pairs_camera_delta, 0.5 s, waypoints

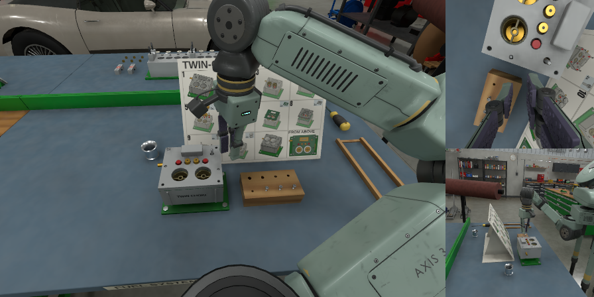R 21 0 433, -1 71 70, -41 -64 65, 18. Base. Head 13 45. Camera 1316, 0 -71 -70

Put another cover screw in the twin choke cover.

position x=+121 y=+62 z=+22 rotation rx=+0.2 ry=-4.4 rz=-5.0 | base forward=+0 left=+0 turn_left=+0.0
